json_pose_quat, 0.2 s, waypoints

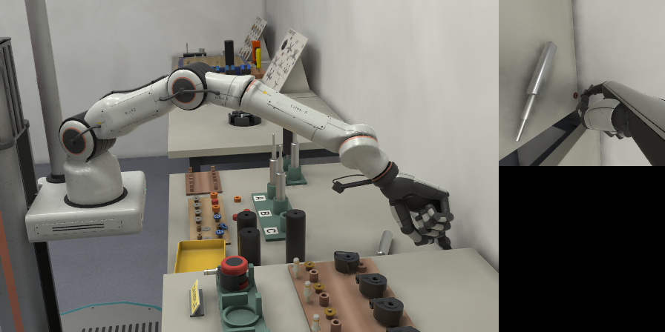R 843 -428 65, 17 -61 -77, 88 45 -17, 0, tips 46 111 134, 41 156 172, 8 57 91, -14 53 83, -31 53 77. Base. Camera 317 -1483 701, 11 93 -35, 99 -13 -3
{"arm": {"position": [0.843, -0.428, 0.065], "rotation": [0.238, 0.467, 0.818, -0.237], "gripper": 0.000, "thumb": [0.046, 0.111, 0.134], "index": [0.041, 0.156, 0.172], "middle": [0.008, 0.057, 0.091], "ring": [-0.014, 0.053, 0.083], "little": [-0.031, 0.053, 0.077]}, "base": [0.000, 0.000, 0.000]}

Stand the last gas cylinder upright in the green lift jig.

{"arm": {"position": [0.844, -0.430, 0.059], "rotation": [0.240, 0.467, 0.818, -0.236], "middle": [0.008, 0.057, 0.092]}}
